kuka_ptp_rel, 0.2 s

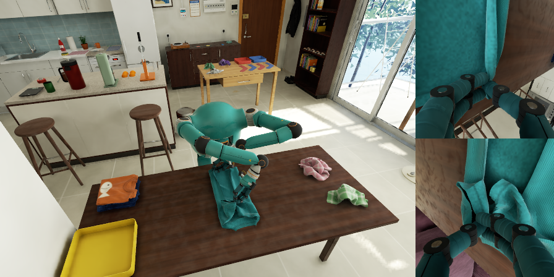R joints 136 20 -97 62 83 -106 -39, 608 -34 68, 24 -59 -77, -17 76 -63, 0, tips 0 -6 145, 12 -3 145, -12 2 147. L joints 126 56 -91 135 -102 32 26, 331 -83 39, -7 -68 -73, 8 -74 67, 0, tips 0 8 147, 12 -4 148, -12 -5 148. Torso joints 312. Base. Camera 1280 -283 959, -81 14 -58, 20 98 -5

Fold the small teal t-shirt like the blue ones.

R: PTP_REL {A1 -0.70, A2 -2.72, A3 -0.92, A4 -2.25, A5 -1.18, A6 0.03, A7 -1.07}
L: PTP_REL {A1 -2.59, A2 1.39, A3 0.09, A4 0.85, A5 -3.28, A6 -1.99, A7 0.51}
L: GRIP(0.3)
